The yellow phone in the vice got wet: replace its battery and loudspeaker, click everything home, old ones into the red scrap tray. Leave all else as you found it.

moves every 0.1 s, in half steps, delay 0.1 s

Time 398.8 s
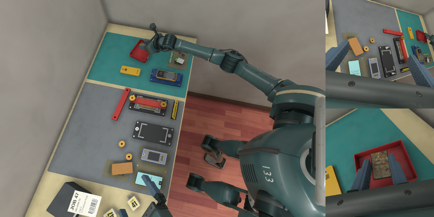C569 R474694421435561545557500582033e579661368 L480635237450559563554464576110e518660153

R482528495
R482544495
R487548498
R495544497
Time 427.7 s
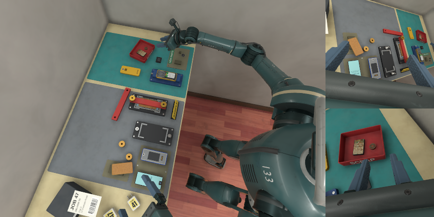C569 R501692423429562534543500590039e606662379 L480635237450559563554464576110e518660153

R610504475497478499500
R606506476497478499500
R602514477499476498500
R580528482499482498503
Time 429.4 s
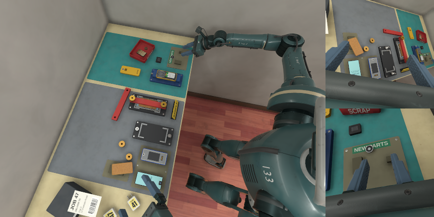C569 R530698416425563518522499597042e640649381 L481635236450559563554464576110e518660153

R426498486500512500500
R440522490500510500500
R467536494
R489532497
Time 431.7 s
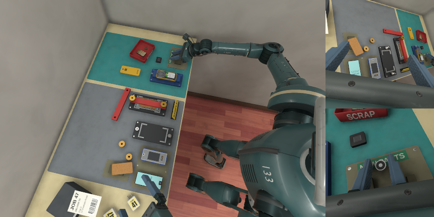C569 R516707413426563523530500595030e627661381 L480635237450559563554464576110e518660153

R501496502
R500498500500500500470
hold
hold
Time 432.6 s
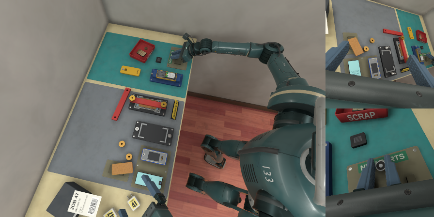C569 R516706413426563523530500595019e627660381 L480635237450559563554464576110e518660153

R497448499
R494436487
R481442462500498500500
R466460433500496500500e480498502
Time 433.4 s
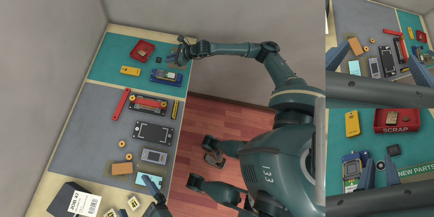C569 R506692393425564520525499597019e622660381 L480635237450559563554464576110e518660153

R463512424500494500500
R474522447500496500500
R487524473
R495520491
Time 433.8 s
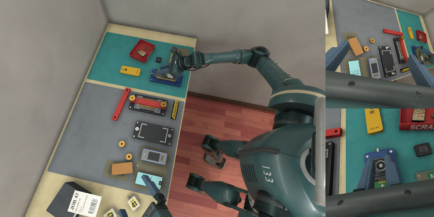C569 R499695379425564517522499598019e614665379 L480635236450559563554464576110e518660153

hold
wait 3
R500500500
R500502500
R500508500
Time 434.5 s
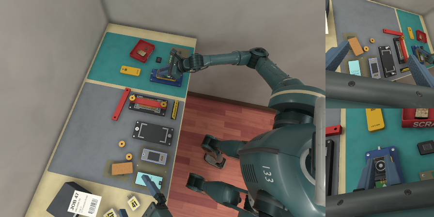C569 R498697379425564517522499598019e613667378 L480635237450559563554464576110e518660153

R500510500
R500510500498500501500
R500508500
hold
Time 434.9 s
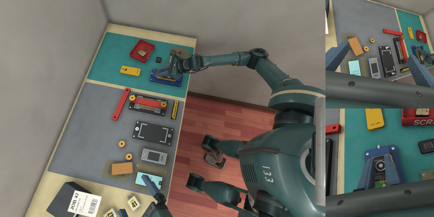C569 R498699379425564517522500598019e613667378 L480635237450559563554464576110e518660153

R500504500500500500500
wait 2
R502510499499500498500
R502514499499500496500
R502518499
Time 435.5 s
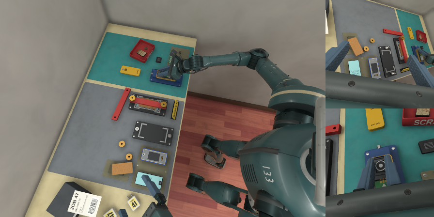C569 R498699379424563517522500598019e614668378 L480635236450559563554464576110e518660153

R502518499
R502520499
R502520499500500494500
hold
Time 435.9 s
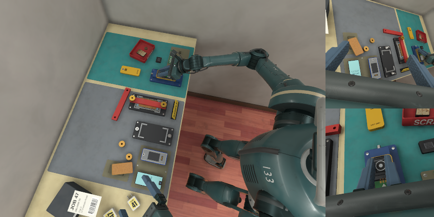C569 R498699379424563517522500598019e614668378 L481635236450559563554464576110e518660153

hold
R502512499499500496500
R502506499499500498500
R500500500
R500496500500500500500
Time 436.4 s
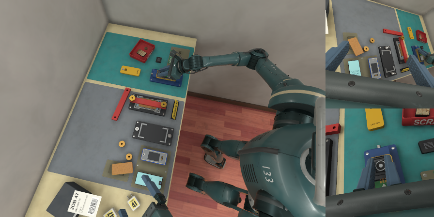C569 R498699379424563517522500598019e613668378 L480635236450559563554464576110e518660153

hold
hold
R500496500500500500510
R500496500500500500509
hold
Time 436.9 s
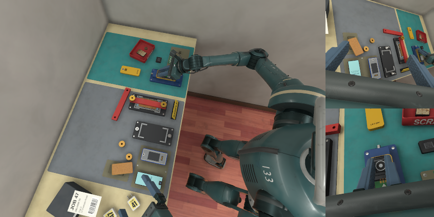C569 R498699379425564517522500598021e613668378 L480635237450559563554464576110e518660153

hold
R500494500
R501484502
R499474517501500502512
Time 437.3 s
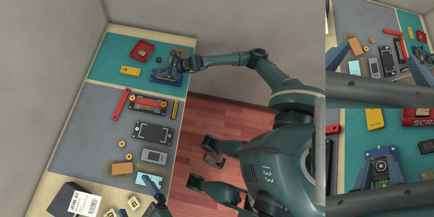C569 R498698379425564517522500598028e613667378 L480635237450559563554464576110e518660153

R495470544e501474510
R492476574500500500530e497472511
R490488594
R490502598500500500514
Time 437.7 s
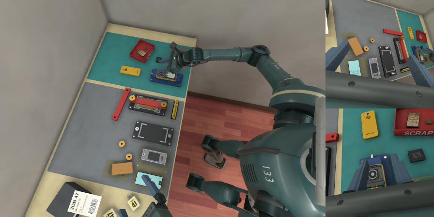C569 R497692387424563517522500598046e613663380 L480635236450559563554464576110e518660153

R490512592
R493528570
R497546541
R499548517
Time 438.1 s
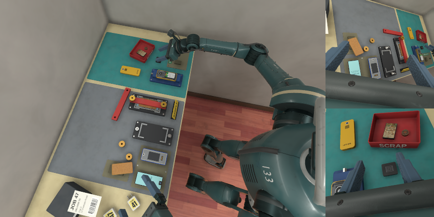C569 R496695406424563517522500598060e610662380 L480635237450559563554464576110e518660153

R499534504
R500516500
hold
hold
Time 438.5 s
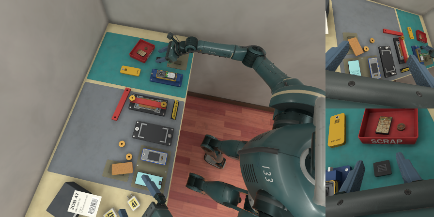C569 R496702408424563517522500598060e609665379 L480635237450559563554464576110e518660153

hold
R500506500500500500488
R500514500
R500522500501500502500
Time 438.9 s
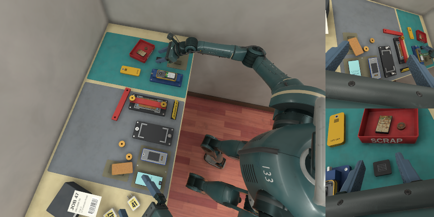C569 R496703408424563517522500598053e609665379 L480635236450559563554464576110e518660153

R500522500
R500518500
R498510501
R498506501
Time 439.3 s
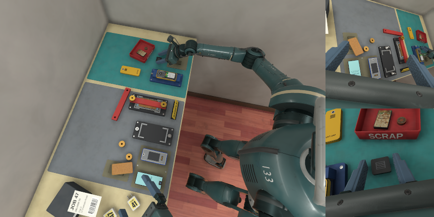C569 R496707408424562517522500598048e609667378 L480635237450559563554464576110e518660153

hold
hold
R502500499500500500460
R500500500500500500460
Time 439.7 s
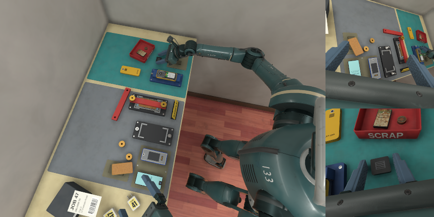C569 R495707408424562517522500598048e608667378 L480635237450559563554464576110e518660153

R500500500500500500460
R500500500500500500463
hold
R500500500
hold
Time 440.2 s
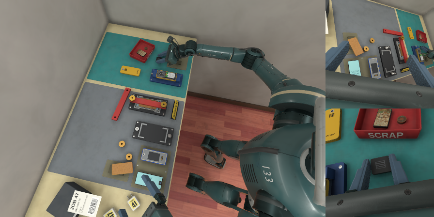C569 R496707408424562517522500598035e609667378 L480635237450559563554464576110e518660153

hold
R500486500
R500470500
R501444497
R502430487
R505438456
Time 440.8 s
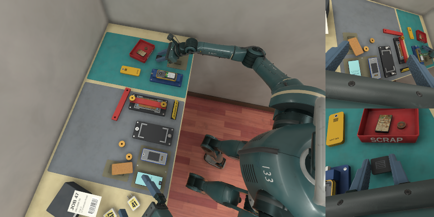C569 R496702408424562517522500598035e609665379 L480635237450559563554464576110e518660153

R508460422
R512482400
R512496395
R510510408
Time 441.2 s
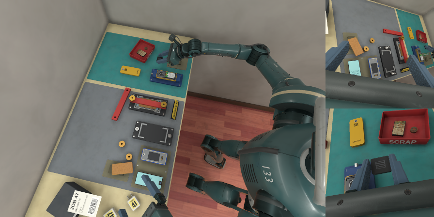C569 R497692394424562518522499598035e613663380 L480635237450559563554464576110e518660153

R507520430
R502524461
R499520485
R499512498
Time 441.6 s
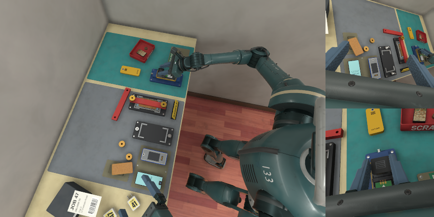C569 R498695379424562517522499598035e614666379 L480635236450559563554464576110e518660153

hold
hold
R500506500
R500510500
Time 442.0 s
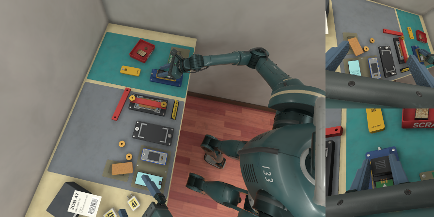C569 R498697379424562517522500598035e614667378 L480635237450559563554464576110e518660153

R502514499
R503512501
hold
R500504500499500498500
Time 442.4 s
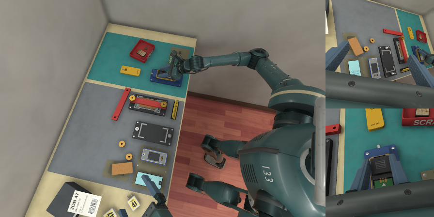C569 R498699379424562517521500598035e614668378 L480635236450559563554464576110e518660153

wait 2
R500510500499500498500
R502514499499500496500
R502518499
R502520499
R502522499498500494500
hold
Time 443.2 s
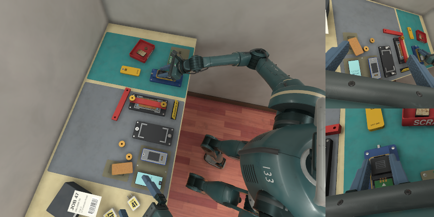C569 R498699379424562517521500598035e614668378 L481635236450559563554464576110e518660153

hold
R502528499
R504534501499500492500
R504540501
R504544501497500490500
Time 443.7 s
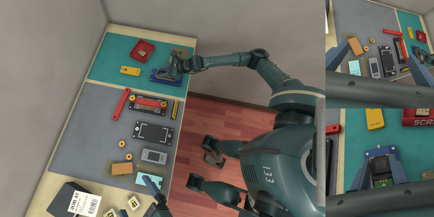C569 R498699379424562517521499598035e614668378 L481635236450559563554464576110e518660153

Re496500499
hold
hold
hold
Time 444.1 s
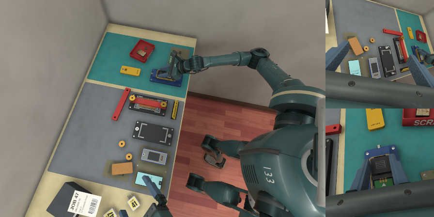C569 R498699379423562517521500598035e614667378 L481635236450559563554464576110e518660153

R504536501
R503528501
R502516499498500494500
R502502499499500498500
R500498500
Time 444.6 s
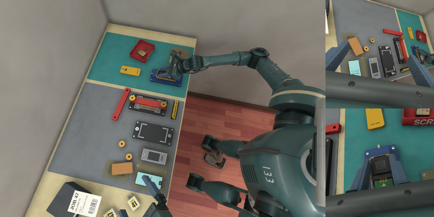C569 R498699379424563517521500598035e614667378 L481635236450559563554464576110e518660153

R500494500500500500500
R500494500
hold
hold
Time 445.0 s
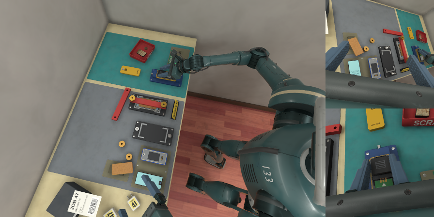C569 R498698379424563517521500598035e614666379 L480635236450559563554464576110e518660153

R500496500
R500492500
R499492498
R499494498
hold
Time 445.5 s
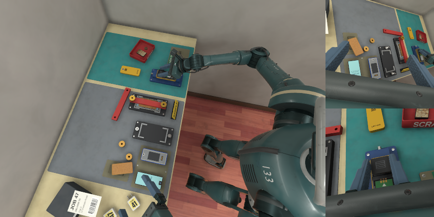C569 R498697379424563517521500598035e614666379 L480635236450559563554464576110e518660153

hold
hold
R500504500500502500500
R500508500
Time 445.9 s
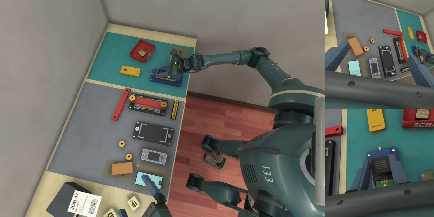C569 R498697379424563517521500598035e614666379 L480635237450559563554464576110e518660153

R500512500
R499512503
R500510500
R500508500
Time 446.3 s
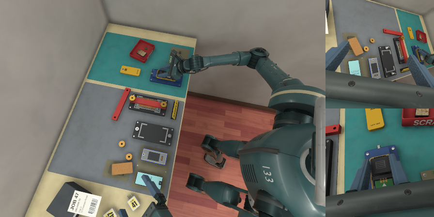C569 R498699379424563517522500598035e614667378 L480635237450559563554464576110e518660153

hold
hold
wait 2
R500506500500500500510
R500506500500500500506
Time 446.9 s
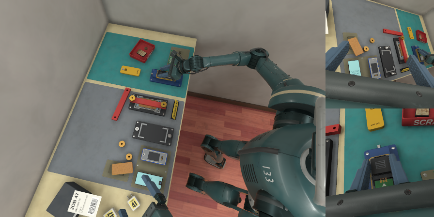C569 R498699379424562517522500598035e614667378 L480635236450559563554464576110e518660153

hold
hold
R501498502
R501492502
R500486500
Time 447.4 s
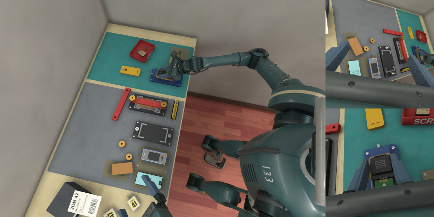C569 R498700379424562517522500598041e614667378 L480635236450559563554464576110e518660153

R500484500
R500488500
hold
hold
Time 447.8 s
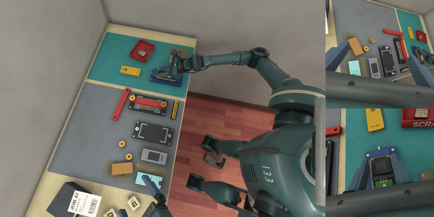C569 R498697379424562517522500598041e614666379 L480635237450559563554464576110e518660153

R498498501500500500479
hold
hold
hold
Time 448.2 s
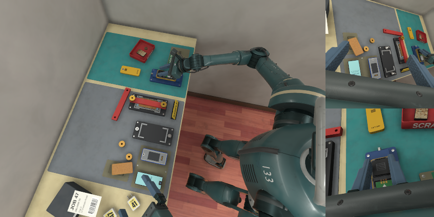C569 R498696379424562517522500598026e614666379 L480635237450559563554464576110e518660153

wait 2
R499502498
R500506500
R500508500
R500508500
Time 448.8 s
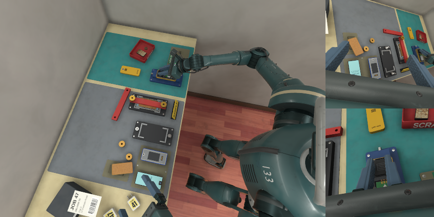C569 R498697379424562517522500598020e614667378 L480635236450559563554464576110e518660153

R500508500
hold
hold
R502512499499500496500
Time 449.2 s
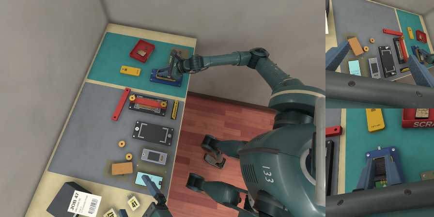C569 R498698379423562517522500598020e614667378 L480635236450559563554464576110e518660153

R502520499
R504528499498500494500
R504536501499500492500
R504542501499502490500
hold
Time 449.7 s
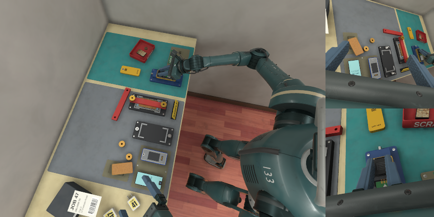C569 R498698379423562517521499598020e614667378 L481635236450559563554464576110e518660153

R504534501498500492500
R505522503498500494500
R503514503499500496500
R501510502
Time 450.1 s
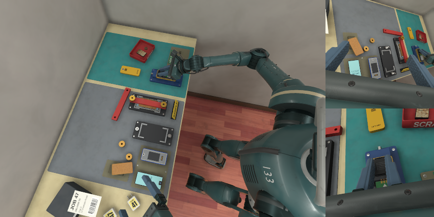C569 R498698379423562518522499598020e614667378 L481635236450559563554464576110e518660153

R500508500
hold
R502508499499500498500
hold
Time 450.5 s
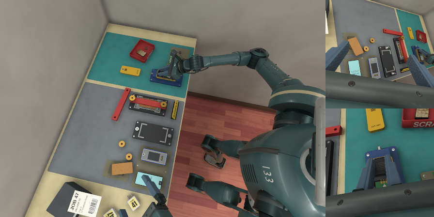C569 R498698379424562517522499598020e614667378 L481635236450559563554464576110e518660153

hold
R502516499499500496500
R502524499498500494500
R504534501498500492500
R504544501497502490500
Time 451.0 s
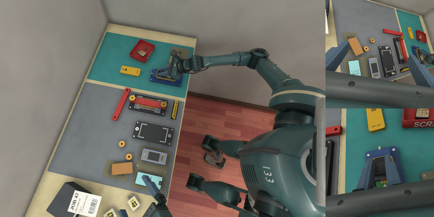C569 R498698379423562517522500598020e614667378 L481635236450559563554464576110e518660153

R506550500496502489500
R506552500
R507548502
R507540502499500490500
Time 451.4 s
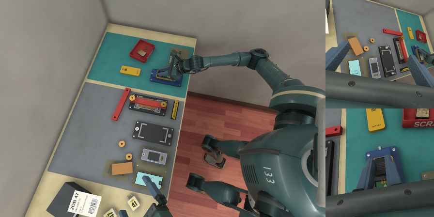C569 R498698379423562517522500598020e613668378 L481635236449559563554464576110e518660153

R504528501498500492500
R503516501499500496500
R501512502
R500508500
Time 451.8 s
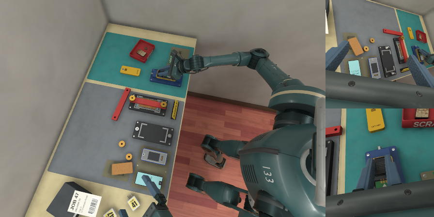C569 R498698379423562517522499598020e614668378 L481635236450559563554464576110e518660153

R500508500499500498500
hold
hold
R502508499
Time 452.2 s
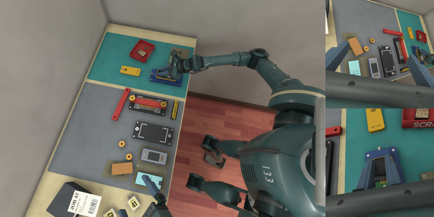C569 R498698379423562517522499598020e614668378 L480635236450559563554464576110e518660153

R502510499
R502518499498500494500
R504528499498500492500
R504540499497502490500e496500499
R506550500498502488500e495504497
R507558502
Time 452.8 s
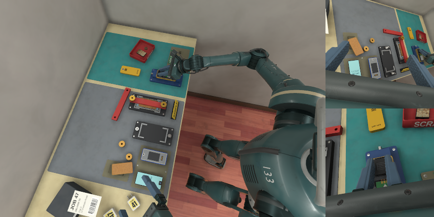C569 R498698379423562517522500598020e613667378 L481635236450559563554464576110e518660153

R509564501498500486500
R509566501495500485500
hold
hold
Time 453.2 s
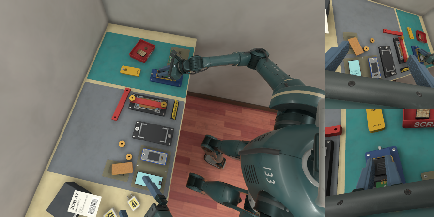C569 R498698379423562517522499598020e613667378 L481635236449558563554464576110e518660153

hold
R509556501498502486500
R506546500496502489500
R504532501497500490500
R503518503498500494500
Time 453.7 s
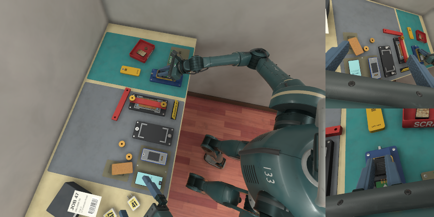C569 R498698379423561518522499598020e614667378 L481635236450559563554464576110e518660153

R503510503
R503506501499502496500
hold
R500506500499500498500
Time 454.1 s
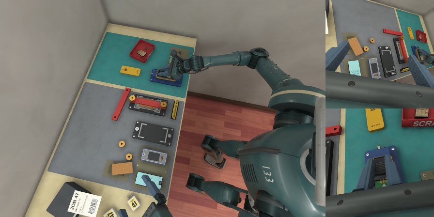C569 R498698379424562518522500598020e614667378 L481635236450559563554464576110e518660153

hold
hold
R500492500
R494480500499500498515
R466468507
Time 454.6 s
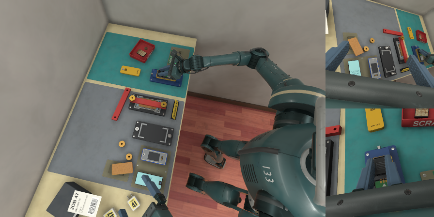C569 R498698379424563517522500598020e614667378 L480635236450559563554464576110e518660153

R435470513500500500529
R409482519
R398494523501498502529
R390500523
